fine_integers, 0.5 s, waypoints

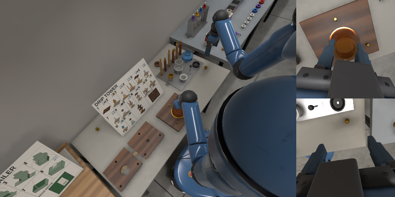R 408 -477 195, 0 0 -100, 0 -100 0, 94. L 365 -57 109, 30 -17 -94, -49 -87 0, 47. Base. Camera 144 336 988, 40 -31 -86, -76 -63 -12
40847,-47745,19549,-31415,0,7,9400,36549,-5666,10880,29130,-7720,5100,4652,0,0,0

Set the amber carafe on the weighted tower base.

40840,-47741,19566,-31415,0,4,9400,36554,-5668,10747,29117,-7707,5127,5858,0,0,-1
